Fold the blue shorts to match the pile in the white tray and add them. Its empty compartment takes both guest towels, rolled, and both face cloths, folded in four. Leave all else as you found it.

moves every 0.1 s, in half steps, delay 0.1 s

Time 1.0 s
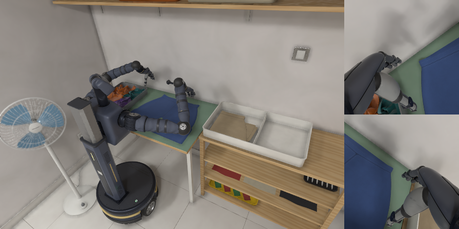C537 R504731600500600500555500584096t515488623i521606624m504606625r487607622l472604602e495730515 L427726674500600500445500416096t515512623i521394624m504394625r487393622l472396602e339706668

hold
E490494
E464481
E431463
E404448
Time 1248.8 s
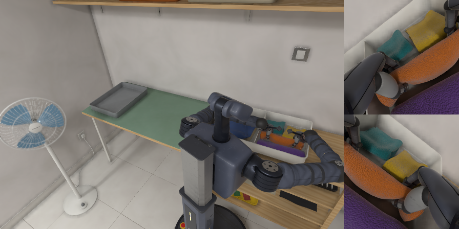C537 R675776508489599511541494591013t518527626i521555627m504553626r487548622l473549609e660712402 L641776527515599496440506420011t514468624i522442625m504442625r487446622l473445609e546724543

hold
hold
hold
R500504500497500500500t497506499i500499499m500501499r500502500l499503501 L500502500497500500500t502496499i499502499m500499500r500498500l499497501
R501502501t497496500i500512501m500514501r500512501l498513503 L501502501t501507501i500490501m500488501r499486501l497486502
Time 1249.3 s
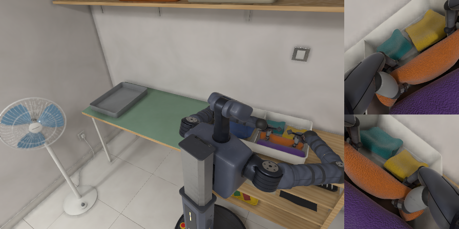C537 R674776507489599511541494591013t518527626i521555627m504553626r487548622l473549609e660712402 L641776527515599496440506420011t514468624i522442625m504442625r487446622l473445609e545724543

Rt497485499i500522500m500522500r498528501l497528502 L500502503499502501500t501520501i500477501m500482501r500475501l498477502
R501502501499500501500t497481499i499523499m500524499r500534500l501532499 L501500501499502501500t501523500i500477500m500480500r500473499l501473499
R500500503t498483499i499520498r501525499l502525497 L503498503499500501500t500518500i499482499m500484500l502483498
R500496503499500501500t499492499m500512499r502513498 Lm500489499r500490499l502489498
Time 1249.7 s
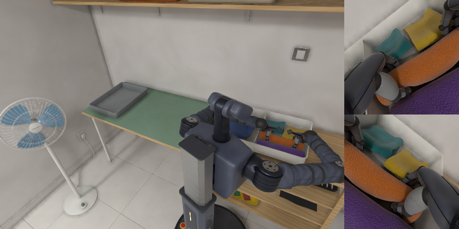C537 R675776507488599510541496591045t515515625i521575627m504574626r486574623l470575612e660712402 L641776527514599494439504421046t515484625i521422626m504424626r487423623l471423612e545724544

R500496503t500498499l501505499 Lt500503500i500497500
R501498501497500500500 L501498501497500500500m500498500
R501500501l500501500
L500498503499500501500
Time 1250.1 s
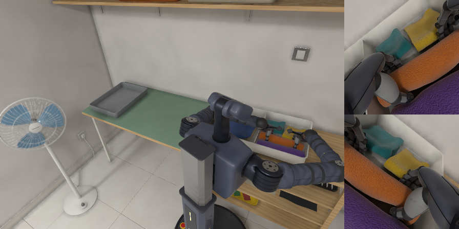C537 R675776507487599508541497591064t515507624i521586625m504585625r488586621l473588609e660712403 L642776527513599493440503420064t515492625i521414626m504414625r487413622l473412609e546724543

R500498503499500501500 L500498503499500501500
hold
hold
R501500501497500500500 L501500501499500501500
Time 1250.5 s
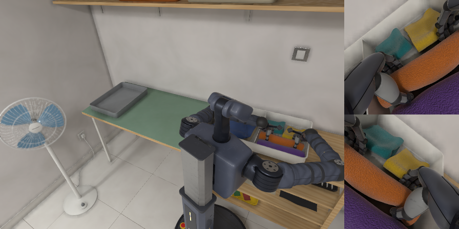C537 R675775508487599507541499591064t515507624i521586625m504586625r488586621l472589609e660712404 L642776528513599492440501420063t515493625i521414626m504414626r487413622l473412609e546723543

L501498501
R500498503 L501498501497500500500
hold
R500498503499500501500 L500500503499500501500
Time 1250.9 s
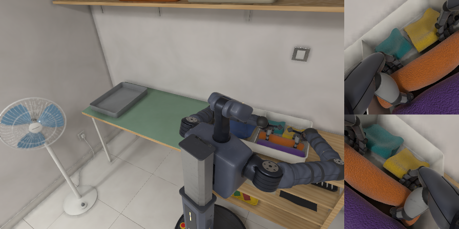C537 R675775508487599506541500591064t515507624i521586625m504586625r488586621l472589609e660711405 L642775528512599491439500420064t515493625i521414626m504414626r487413622l473412609e546723543

Re500492506
R500500500
hold
hold
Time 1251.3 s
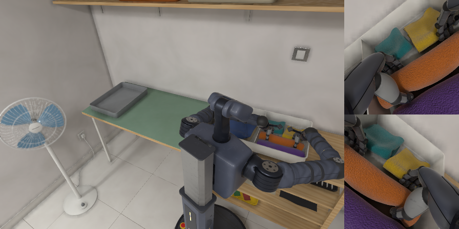C537 R675775508486599505541501591064t515507624i521586625m504586625r488586621l472589609e660710406 L642775528511599490439499420064t515493625i521414626m504414626r487413622l473412609e546723543

hold
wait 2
R500488500 L500488500
R500476500 L499476499
R499464499 L499462499
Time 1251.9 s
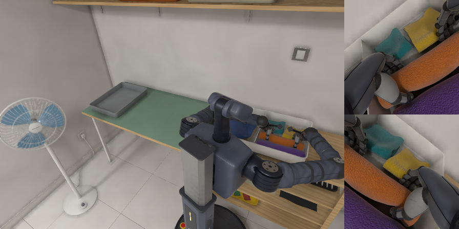C537 R675775508486599505541501591064t515507624i521586625m504586625r488586621l472589609e660710406 L642775528511599490439499420064t515493625i521414626m504414626r487413622l473412609e546723544

R499456499500498500500 L499456499501500499500
R499452499503498500500 L499452499e502474507
R499452499 L499454499500500497500e500472508
R501454496503500500500 L494454500501500496500
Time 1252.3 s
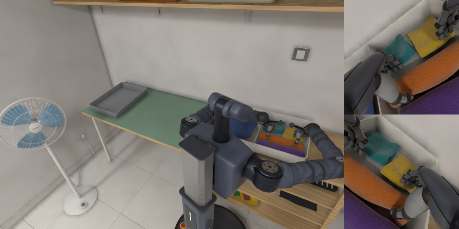C537 R675766508486599506540500591064t515507624i521586625m504586625r488587621l472589609e660706404 L642765528512599491439500420064t515493625i521414626m504414626r487413622l473412609e546719545

R505452494506500500500 L490452502503500497500
R508454491506500500500 L486452504503500497500
R511454488506500500500 L482454505504500496500
R512456487506500500500e503478481 L478458507504500496500
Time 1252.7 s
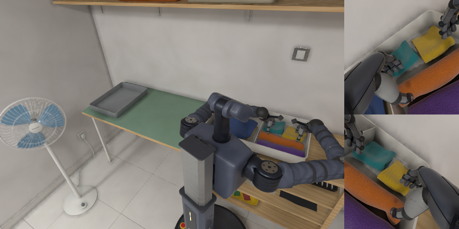C537 R676756507487599510540497591064t515507624i521586625m504586625r488587621l472589609e661703401 L640755528515599493440503420064t515493625i521414626m504414626r487413622l473412609e544714547

R513460485504500498500 L476460508504500496500
R515462484504500498500 L476462508
R515466484506500500500 L475466507503500497500
R517466481506500500500 L472468507504500496500
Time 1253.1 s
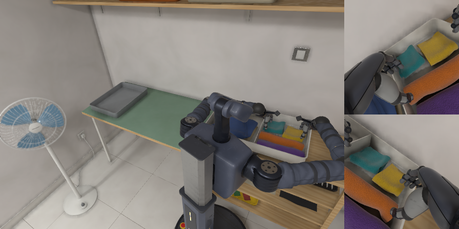C537 R679747504488598513540493591064t515507624i521586625m504586625r488587621l472589609e662699396 L635746530518598495440507421064t515493625i521414626m504414626r487413622l473412609e540711550

R517468478506500500500 L469470507504500496500
R517470475506500500500 L465470506501500496500e467480516
R518472474506498500500 L462470506501500496500e465484515
R522474469506498500500 L459474506504500496500e464488513
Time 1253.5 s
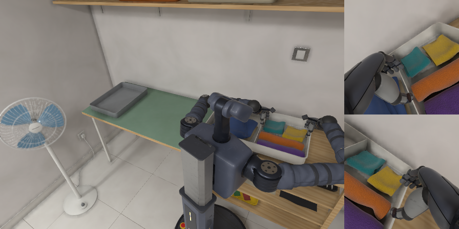C537 R683740499488598518540489591064t515507624i521586625m504586625r488587621l472589609e662698391 L629740532522598497440511421064t515493625i521414626m504414626r487413622l473412609e533708553

R524476468506500500500 L458476508504500496500
R525478466506500500500 L455478508503500497500
R524480465506500500500 L454480507503500497500
R520484472 L462486506503500497500
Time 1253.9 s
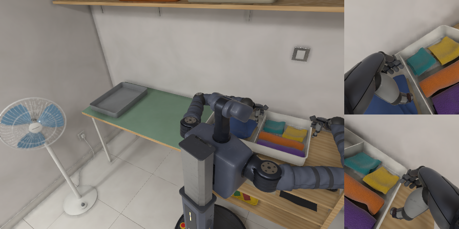C537 R688734492488597522540484590064t515507624i521586625m504586625r488587621l472589609e661698382 L618734534525597500441516421064t515493625i521414626m504414626r487413622l473412609e522705557

R515490481 L473490506
R508496491501500501500 L487496502
L496500502
L499500499500502500500
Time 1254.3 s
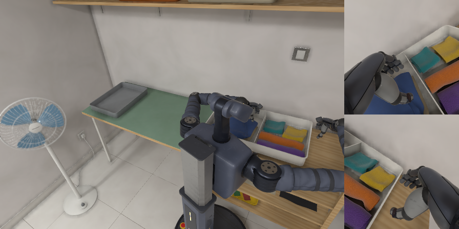C537 R691732488488596524540483590064t515507624i521586625m504586625r488587621l472589609e661698380 L614732535527596501441517421064t515493625i521414626m504414626r487413622l473412609e519705558

hold
L500500500
R499498499t500497501i500503500m500504500r500503500l500503499 L501500499t500505500i500495500m500495500r500495500l500495498
R495496490t500488501i500511500m500512500r500512500l500510496 L500498492t500513500i500487500m500487500r500487500l500489496
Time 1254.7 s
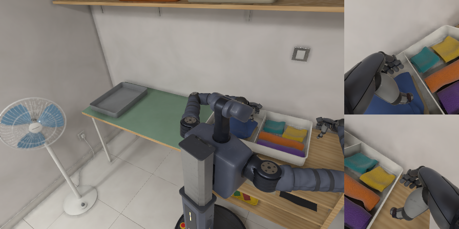C537 R691732488488596524540483590064t515507624i521586625m504586625r488587621l472589609e661698380 L613732535527596501440517422064t515493625i521414626m504414626r487413622l473412609e518705558

R492494482501502499500t500481499i500516500m500520500r500520500l500512495 L496494483501500499500t500519498i500484499m500481499r501484500l500488495
R487490472503504497500i500513499l500512494 L494488473503502497500m500485499l499489494
R483486465503504497500i500508498 L494486468i500493499r500492499
R481486464503504500500 L494486465501502499500i500496499
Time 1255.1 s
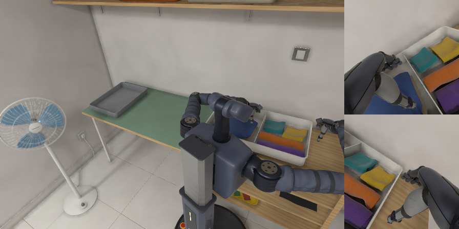C537 R689731485489596525541481589096t515490624i521603625m504604626r488605622l472601604e660698376 L613731531528596502440519422096t515510623i521398625m504396625r488397622l472399604e520705557

R481488464503506500500e488490457 L494488465501502499500t500501500
R481488464503506500500 L495488463501504499500
R481486464503504500500 L495486466
R482486463501504499500 L494486465503502500500
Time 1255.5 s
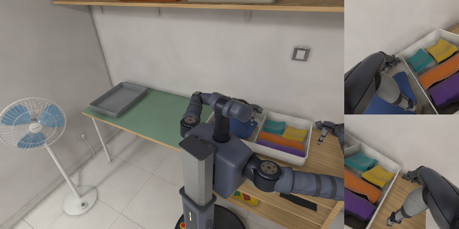C537 R685728477491596528544479587096t515488623i521601626m504606625r488607621l473602603e657696366 L612728524529596502439520423096t515513623i521394624m504394625r487393621l472399604e523704557

R482486463503504497500 L494486465504502498500
R481486464504504498500 L494488465503502497500e520486496
R481488464503504500500 L494486465501504499500
R481488464501504499500 L494486465
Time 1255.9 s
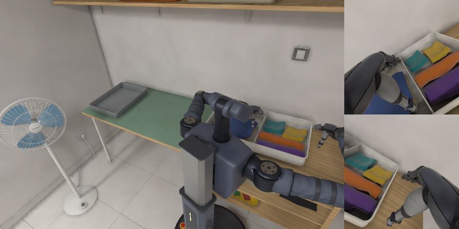C537 R682725469494595530547476585096t515488623i521601626m504606625r488607621l473602603e654696357 L611725516530595504438523425096t515512623i521394624m504394625r487393621l472399604e528702556

R483488465501504499500 L495488466501502499500
R487490472503504500500 L497490473501502499500
R491492481 L498492482
R494496492
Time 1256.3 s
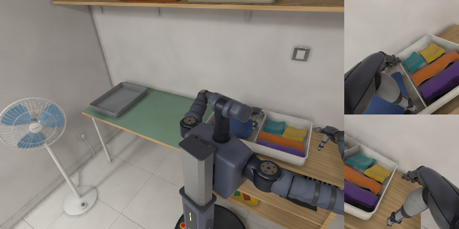C537 R678722462496595532549474583096t515488623i521601626m504606625r488607621l473602603e650697349 L610722509531595504437524426096t515512623i521394624m504394625r487393621l472399604e533700554

R499498499 L499500499
hold
hold
hold
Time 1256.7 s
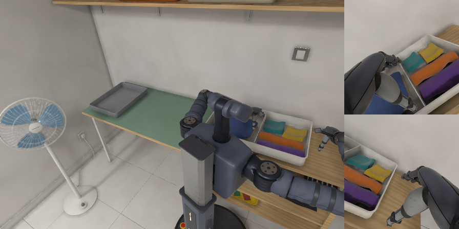C537 R677722461495595532550474583096t515488623i521601626m504606625r488607621l473602603e649697348 L609722508531595504437524426096t515512623i521394624m504394625r487393621l472399604e534699554

hold
L500500500
hold
hold
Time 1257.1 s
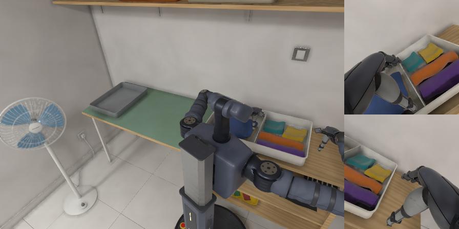C537 R677722461495595532550474583096t515488623i521601626m504606625r488607621l473602603e649697348 L609722508531595504437524426096t515512623i521394624m504394625r487393621l472399604e534699554

hold
hold
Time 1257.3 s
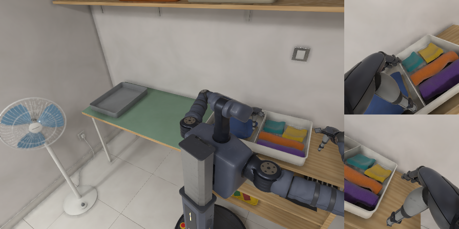C537 R677722461495595532550474583096t515488623i521601626m504606625r488607621l473602603e649697348 L609722508531595504437524426096t515512623i521394624m504394625r487393621l472399604e534699554

hold
hold
hold
hold
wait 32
done
